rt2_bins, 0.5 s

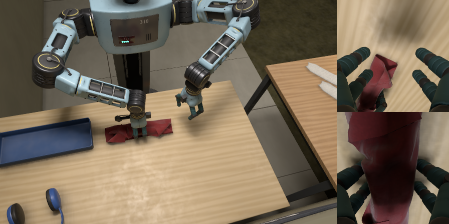R 439 -61 21, 0 0 -100, -100 6 0, 57, tips 18 -37 131, 19 37 131, -19 38 131, -19 -37 131. L 450 150 131, 0 0 -100, 94 34 0, 61, tips 18 38 131, 19 -38 131, -19 -38 131, -19 38 131. Base. Camera 904 -123 964, -47 19 -86, 26 96 7

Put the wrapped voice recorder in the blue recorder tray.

0 128 128 128 128 128 128 183 128 134 127 128 121 127 128 119 127 128 136 127 128 128 128 128 128 128 116 128 128 128 128 128 128 128 128 128 128 128 128 128 128 128
